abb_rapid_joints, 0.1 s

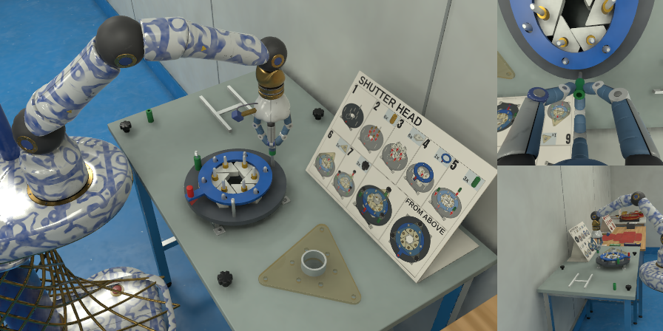R joints 30 41 35 82 -26 64 -59, 588 -76 126, 0 -2 -100, 36 93 -2, 12, tips 0 -16 146, 12 7 146, -11 6 146. Torso joints 535. Base. Camera 278 -1025 994, 18 70 -69, 96 -29 -4
MoveAbsJ [29.7,41.3,34.6,82.2,-26.0,64.2,-59.1], vmax, fine, tool0;
g_MoveTo 12.2;
Set_thumb [0.0,-15.9,146.1];
Set_index [12.4,6.7,145.8];
Set_middle [-10.9,5.7,145.8];
Set_torso [534.8];
Set_base [0.0,0.0,0.0];

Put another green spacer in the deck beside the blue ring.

MoveAbsJ [29.4,42.5,33.9,83.3,-26.7,61.9,-58.5], vmax, fine, tool0;
g_MoveTo 0.0;
Set_thumb [0.0,-8.1,142.9];
Set_index [5.4,0.7,141.8];
Set_middle [-1.9,-0.2,140.6];
Set_base [0.0,-0.1,0.0];
